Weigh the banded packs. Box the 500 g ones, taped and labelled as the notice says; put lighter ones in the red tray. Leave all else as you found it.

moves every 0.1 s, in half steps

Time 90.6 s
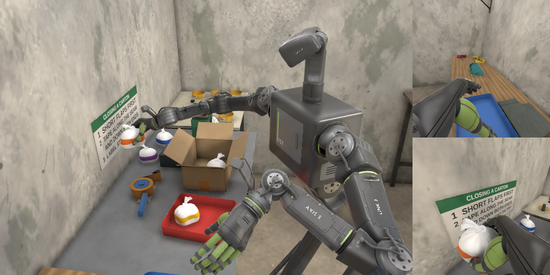C528 R407676590433572484463486592065t514509625i521589626m504589626r487587621l473585609e511653621 L488657401426567509523513596096t515512623i521394624m504394625r487393622l472396602e588658382

Rt502519498i500489500r500495500l500499500
Ri500488500m500490499l500498500
R506494498t502519498r500494500
R505494496i500488499
Rt502519498m501490498l499499500
Rt502520498i500488499r500495500l499498500
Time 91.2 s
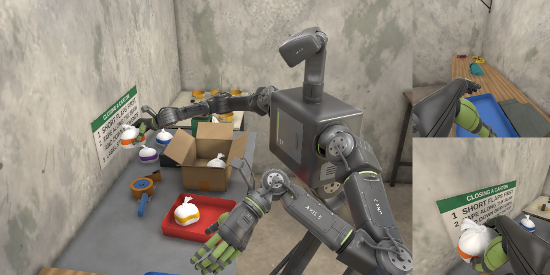C528 R407676590433572484463486592061t514510624i521586625m504587626r487584622l473583609e511653620 L488657401426567509523513596096t515512623i521394624m504394625r487393622l472396602e588658382

Rm500490499r500495500
Rt502520498i500488500r500495500l500498500 B500500499
B500500492
Rt502521498m500491499r501495500 B500500480
Ri500489499 B500500465
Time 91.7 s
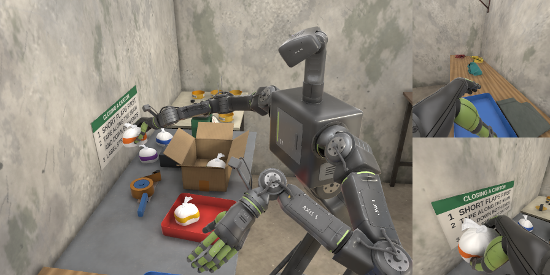C528 R409676594432572486465486593059t514510624i521585626m504584626r487582622l472581609e514653622 L485657404427567511526513596096t515512623i521394624m504394625r487393622l472396602e585658382

B500500452
R505494502 B500500442
Rm500491498l500499500 B500500434
Ri500489499 B500500429
B500500427
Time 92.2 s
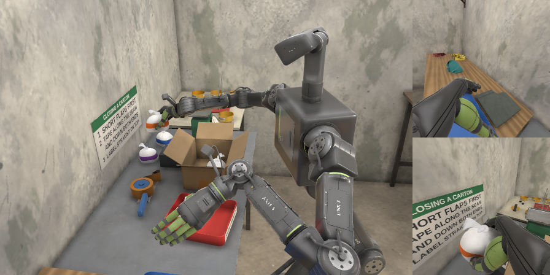C528 R432676631431572501487486598058t514510624i520584625m503584626r487581622l472580609e540653635 L464657428431567527547513588096t515512623i521394624m504394625r487393622l472396602e556658384

B500500428
B500500432
B500500440
B500500450
B500500462
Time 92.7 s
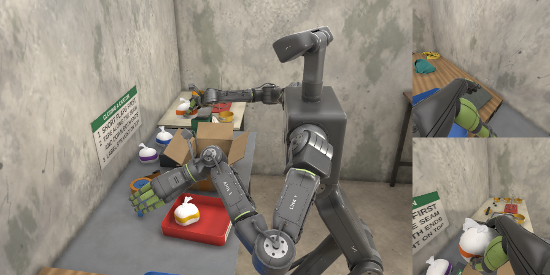C528 R465676663433572517511486598058t514510624i520584625m503583625r487581622l472580609e571653642 L448657459439567543566513574096t515512623i521394624m504394625r487393622l472396602e527658395

Rt502522497 B500500476
B500500490
Rr500496499l500499500
Rr500495499
Ri500489499l500498500
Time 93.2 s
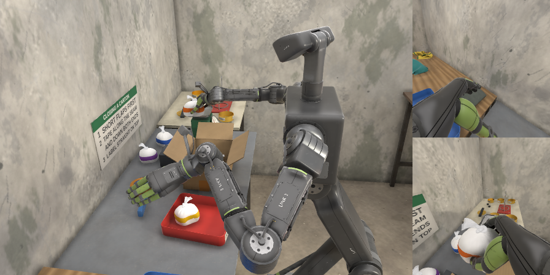C528 R472676668434572520515486598057t514512624i520584625m503583625r487581622l472580609e577653642 L445657465441567545569513571096t515512623i521394624m504394625r487393622l472396602e522658397

Rm501491498r501497499
Rm501491499
hold
hold
R508496526i501489499
R512500557500502500500
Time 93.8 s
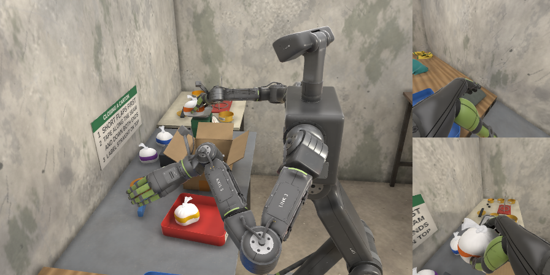C528 R472676672434572521515486598056t515512624i521583625m504583626r488581621l472579609e577653642 L445657465441567545569513571096t515512623i521394624m504394625r487393622l472396602e522658397

R519504584500508500500t501522497m500491498
R523510597500514500500i500489499
R523514602502520501500
R521520598502522501500
R520526587503520500500e470512493
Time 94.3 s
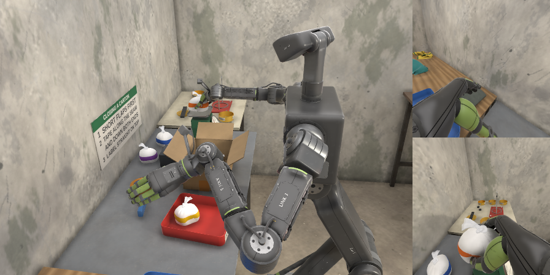C528 R477682699438572530530486594056t515512624i520583625m504583626r488581621l472579609e576654642 L446657465441567545569513571096t515512623i521394624m504394625r487393622l472396602e522658397

R517528578503518500500e467512490
R513528562502512501500e466512492
R511530548500508500500
R510528530
R508522516
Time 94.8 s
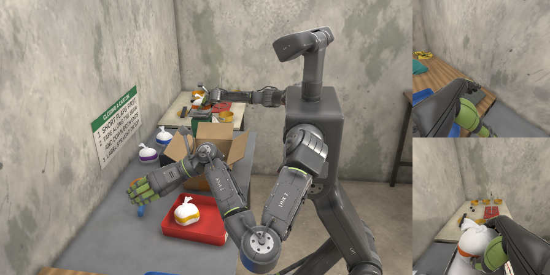C528 R480692714440572535537486592056t515512624i520583625m504582626r488581621l472579609e569657640 L446657465441567545569513571096t515512623i521394624m504394625r487393622l472396602e522658397

R505510506
Ri500489499
hold
hold
hold
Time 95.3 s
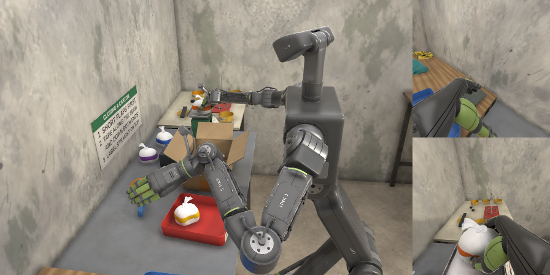C528 R480693714440572535537486592056t516512624i520583625m504582626r488581621l472579609e568658639 L446657465441567545569513571096t515512623i521394624m504394625r487393622l472396602e522658397

hold
R502498497t501519498i500491500m500493499r500499500l500501500
Rt500501501i501506500m500507499r500512500l500511498
Rt498480498i501525496m500523497r500526498l499526492
Rt497470494i501531492m500528495r500527496l500530488
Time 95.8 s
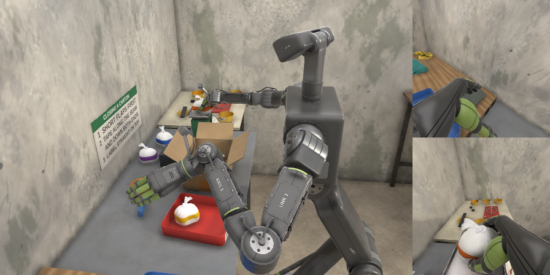C528 R480693714440572536537486592082t515501624i521599624m504597624r487599621l471597605e568658639 L446657465441567545569513571096t515512623i521394624m504394625r487393622l472396602e522658397

Rt498471492i500526491m501523495r500520496l501520491
Rt499475489i500513495m500515495r500514495l501510494
Rt501489494i500504499m500507497l500505496
Rt501498499
Rt501504502i500499500r500502499
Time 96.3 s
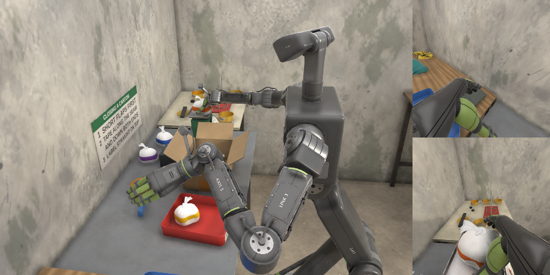C528 R480693714440572536537486592096t514474615i521618618m504617619r487617615l472613596e568658639 L446657465441567545569513571096t515512623i521394624m504394625r487393622l472396602e522658397

Ri500499500
hold
hold
hold
hold
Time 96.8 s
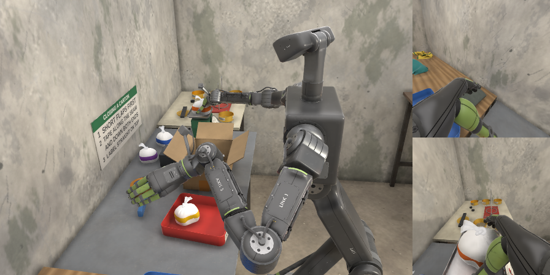C528 R480693714440572535537486592096t515476616i521617617m504617619r487618615l472613596e568658639 L446657465441567545569513571096t515512623i521394624m504394625r487393622l472396602e522658397

R501496498
hold
hold
R506486495
R513474490
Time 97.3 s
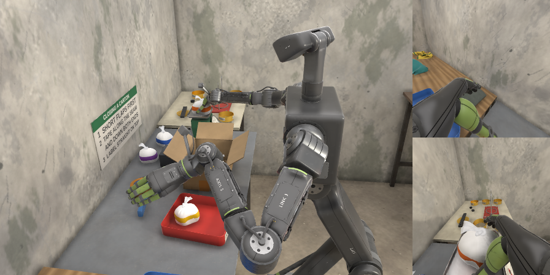C528 R481691714440572535537486592096t515476616i521617617m504617619r487618615l472613596e569657640 L446657465441567545569513571096t515512623i521394624m504394625r487393622l472396602e522658397

R518468489
R517468488
R514470491
R512476491
R508486493
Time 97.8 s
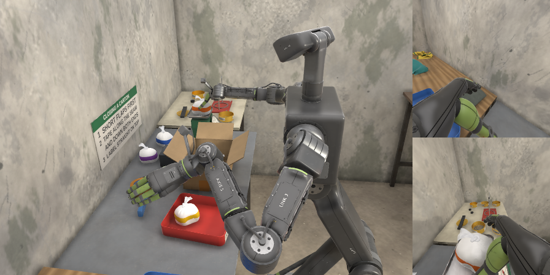C528 R484685712440572535537486592096t515476616i521617617m504617619r487618615l472613596e575654642 L446657465441567545569513571096t515512623i521394624m504394625r487393622l472396602e522658397

hold
R501496498
hold
R501498498
R496508502
R491518506
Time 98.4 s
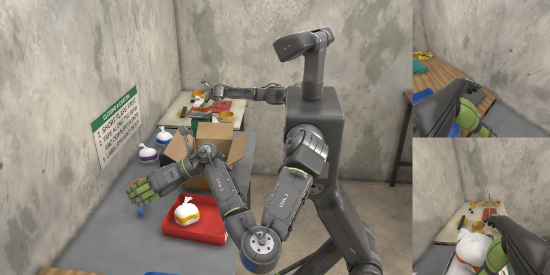C528 R483686712440572535537486592096t515476616i521617617m504617619r487618615l472613596e574654642 L446657465441567545569513571096t515512623i521394624m504394625r487393622l472396602e522658397

R488524506
R488524506
R488522506
R489518504
R496510502
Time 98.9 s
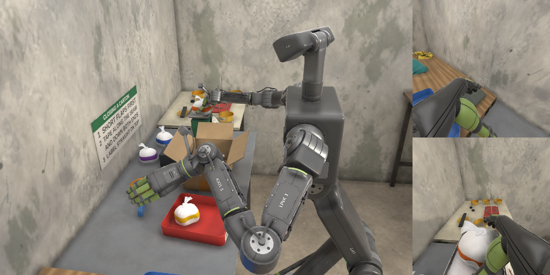C528 R480693714440572535537486592096t515476616i521617617m504617619r487618615l472613596e568658639 L446657465441567545569513571096t515512623i521394624m504394625r487393622l472396602e522658397

hold
hold
hold
hold
hold
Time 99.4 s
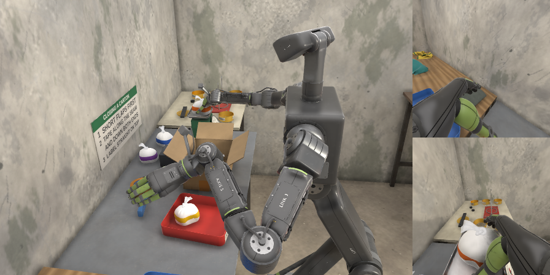C528 R480693715440572535537486592096t515476616i521617617m504617619r487618615l472613596e568658639 L446657465441567545569513571096t515512623i521394624m504394625r487393622l472396602e522658397

hold
R501500498t500507504i500491506m500491506r500490506l500485510
R501504498t500512507i500488507m500488507r500488507l500483510
Ri500486507m500488506r500488505l500486508
R501500498i500485503m500487502r500488502
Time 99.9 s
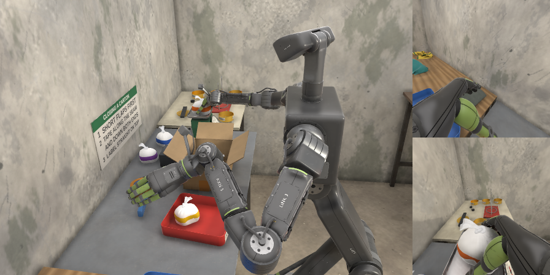C528 R480694714440572535537486592096t514486622i521604625m504605625r487605621l472597606e568659639 L446657465441567545569513571096t515512623i521394624m504394625r487393622l472396602e522658397

Rt501513502i500489501m500488500r500488500l500498501
Ri500488500m500489500r500488500l500489503
Ri500489500m500488500r500488500l500487503
Rt500513500i500488500m500488500r500487500l500489502
Rt500514500i500488500m500488500r500488500l500494500
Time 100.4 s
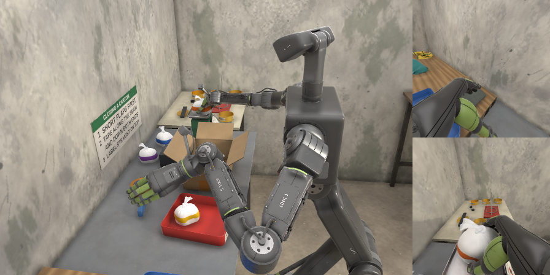C528 R480694715440572536537486592074t515499624i521588625m504588625r487588621l472584609e568659639 L446657465441567545569513571096t515512623i521394624m504394625r487393622l472396602e522658397

Rt500514500i500494500m500495500r500495500
Rt500499501i500501500m500495500r500495500
Ri500501500m500495500
Rm500498499
Rt501512500i500496500r500498500l500502500
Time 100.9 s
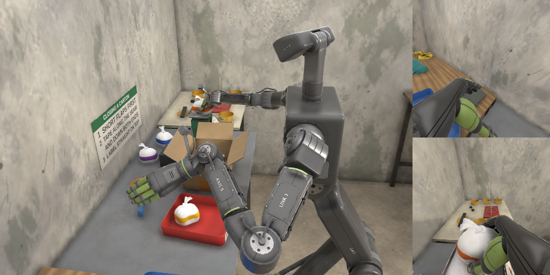C528 R480694715441572536537485592072t515500624i521588625m504586626r487583622l472581609e568659639 L446657465441567545569513571096t515512623i521394624m504394625r487393622l472396602e522658397

Rt501521500i500491500m500496499
Rt501527498i500488500m500493499
hold
Rt501521498i500488499m500492499r500496500l500498500
Rt501520498i500487499m500491499r500494500l500497500
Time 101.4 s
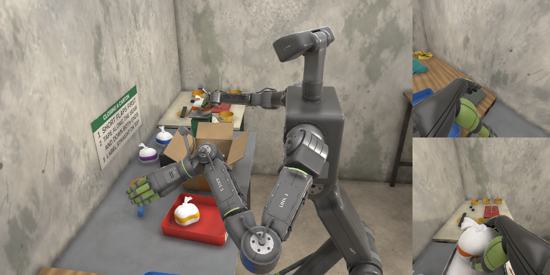C528 R480694715440572536537486592059t515511624i521585625m504585625r487583622l472582609e568659639 L446657465441567545569513571096t515512623i521394624m504394625r487393622l472396602e522658397

hold
R502496497t501521497m500491499l500498500
R502478487i500488499r500497499
R502456471
R502444444498496499500i500487499l500498501e531476516
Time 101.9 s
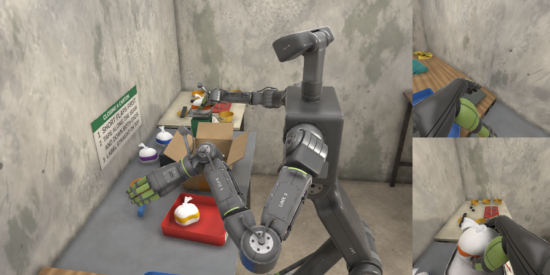C528 R480690711441572535537486592057t515512624i521584625m504583625r487582621l472580609e569658640 L445657465441567545569513571096t515512623i521394624m504394625r487393622l472396602e522658397

R504440418497490498500t501521497e541470518
R504454398496484495500m500491498e544472515
R503466392493478492500l501498500
R502478394490474493500m500492499
R502484394489472492500
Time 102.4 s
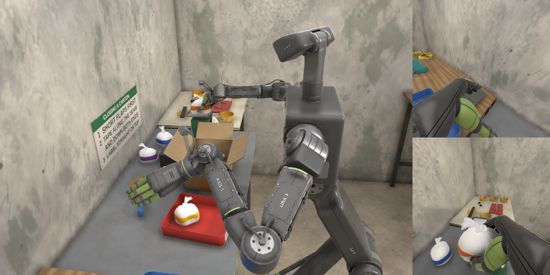C528 R480682683440577520519490598056t515511624i521583625m504583625r487582621l472579609e581650643 L446657465441567545569513571096t515512623i521394624m504394625r487393622l472396602e522658397

R503492392488470489500
R503496392488468489500
R502502397488466489500
R503508400488466489500
R503512405488466489500
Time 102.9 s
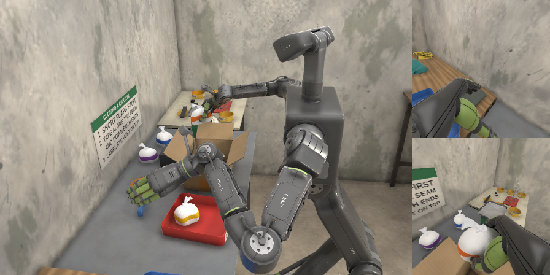C528 R481684655446584495489499599056t515512624i521583625m504583626r487582621l472579609e586646645 L446657465441567545569513571096t515512623i521394624m504394625r487393622l472396602e522658397

R504512411488466489500
R506514415488466489500e502492501
R508516419488466489500e497492500
R509520422488466489500
R509528422487466488500
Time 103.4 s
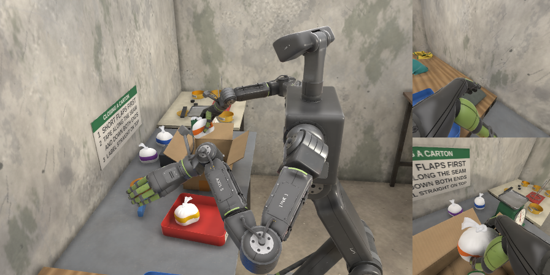C528 R483689634459587473462510592056t515512624i521583625m504583626r487582621l472579609e587645645 L446657465441567545569513571096t515512623i521394624m504394625r487393622l472396602e522658397

R508538419487468488500
R508546419488468489500
R507560420492472491500
R503570425494480495500
R493578435495490496500
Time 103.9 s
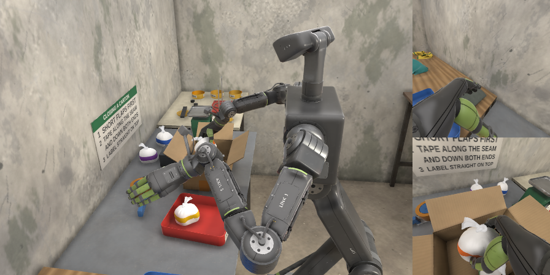C528 R485707611477587456440523577056t515512624i521583625m504583626r487582621l472579609e583653643 L446657465441567545569513571096t515512623i521394624m504394625r487393622l472396602e522658397

R484582448
R479580462500500500500e468558473
R479574472e472550474
R483560480e476542475
R489550482e482536477
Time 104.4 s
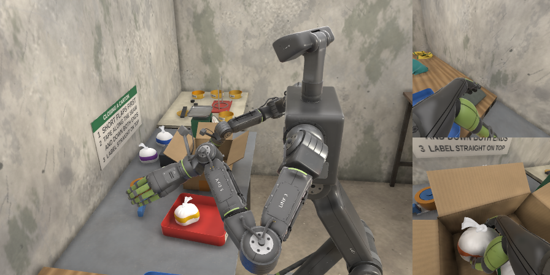C528 R479726602478587455440524576056t515512624i521583625m504583626r487582621l472579609e576668636 L445657465441567545569513571096t515512623i521394624m504394625r487393622l472396602e522658397

R494538485e488526483
R497528488e490520487
R499514494e493510492
hold
hold
hold
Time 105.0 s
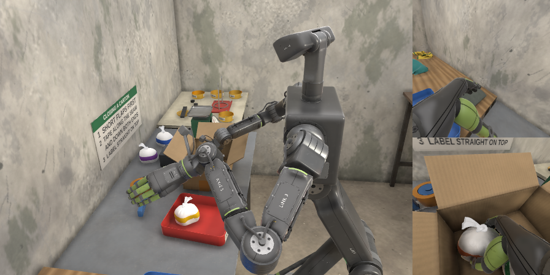C528 R478733600478587456440524577056t515512624i521583625m504583626r487582621l472579609e574673633 L446657465441567545569513571096t515512623i521394624m504394625r487393622l472396602e522658397

hold
R501496498
R501496496t501515499i500493500m501496499r500502501l500502500
Rt500496501i500508501m500510500r500514501l500514497
R501496498t500478499i500518499m500522499r500523500l501521495
Rt500476497i500520497m500523498r501519498l501519494
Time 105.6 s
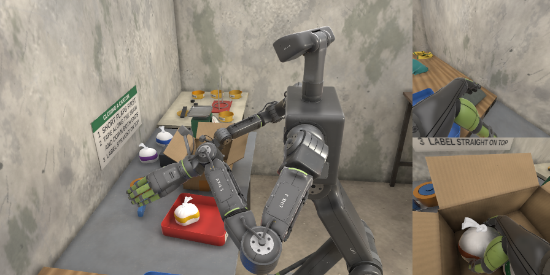C528 R478733600478587456440524576084t515499625i521597625m504598626r487600622l472597606e574673633 L446657465441567545569513571096t515512623i521394624m504394625r487393622l472396602e522658397

Rt501477495i500519496r501514498l501512495
Rt501485495i500509498m500506499l500506497
Ri500502500l499506497
R502500501t500498500i500498501
R502500504t500501501
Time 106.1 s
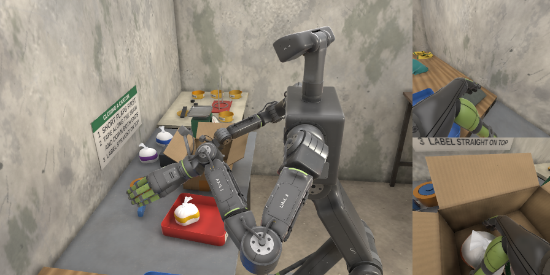C528 R478733600478587456440524576096t515479619i521609623m504609624r488609621l472607601e574673633 L446657465441567545569513571096t515512623i521394624m504394625r487393622l472396602e522658397

Rt500503502i500499500
Rt500504502
Rt500505502
Rt500505502
R506486505t500495496i500508495m500508495r500508495l500507495
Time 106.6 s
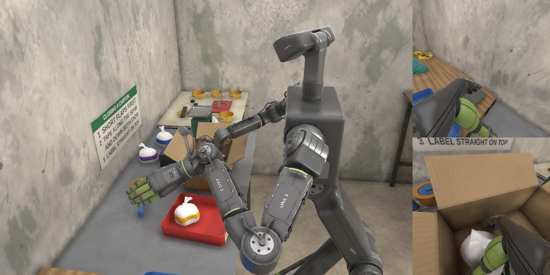C528 R478733600478587456440524576096t515483621i521608623m504609624r488609621l472607600e574673633 L446657465441567545569513571096t515512623i521394624m504394625r487393622l472396602e522658397

R516462515t500493494
R529436524500502500500t500492493
R541418528502504501500t500495496
R539406524503510500500t502499500
R522398514506518499500t502502502
